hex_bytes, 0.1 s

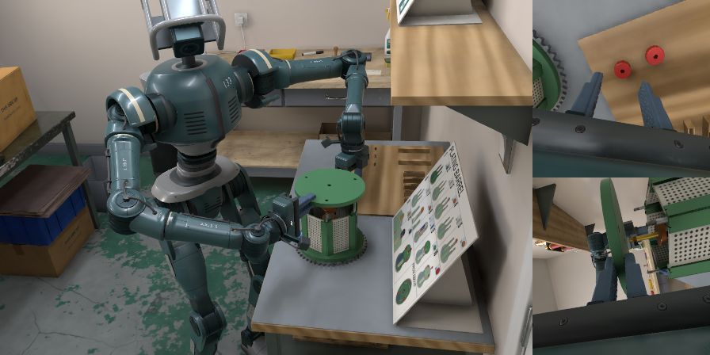R 52 714 1099, 66 2 75, -2 100 -1, 12. L 194 829 1345, 0 100 0, 69 0 73, 47. Base. Camera 905, -4 50 86, 100 8 0

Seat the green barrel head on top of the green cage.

7F384380182181C7F8FF2800800800800800800920800800800
